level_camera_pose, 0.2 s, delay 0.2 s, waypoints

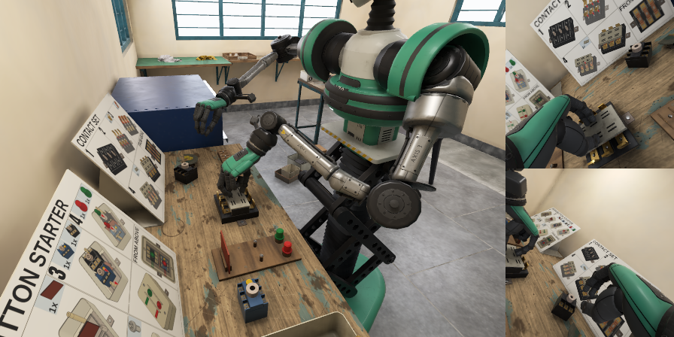R -161 353 860, -31 84 -45, -48 -54 -69, 15, tips 15 32 124, 24 62 126, 6 61 125, -10 40 66, -21 40 59. L -40 437 627, 2 100 0, 95 -2 31, 22, tips 15 -28 125, 23 -65 125, 6 -66 126, -10 -40 66, -22 -39 60. Base. Camera 504, 1 50 86, 100 -2 0
R460588465469584455452446431015t500500500i500500500m500500500r500500500l500500500 L490609407502600500595498531022t500500500i500500500m500500500r500500500l500500500 B500500500

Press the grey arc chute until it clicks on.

R460588465470584455453446431015l499500500 L490611407502600501595498531023
